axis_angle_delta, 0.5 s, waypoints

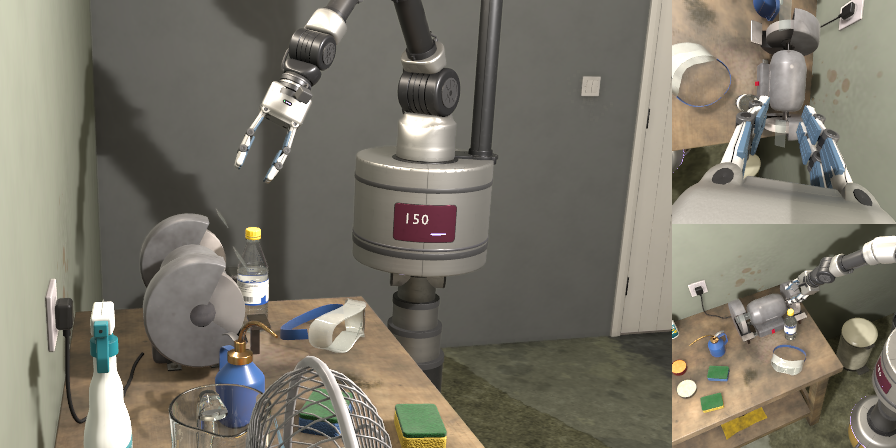R 490 -348 332, 42 -36 -83, 9 -90 43, 50. Camera 2043 -126 622, -97 -4 -25, -5 100 3

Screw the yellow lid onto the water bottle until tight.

position: -0.7 0.2 1.6; rotation: -0.39 -0.90 0.18 6.7
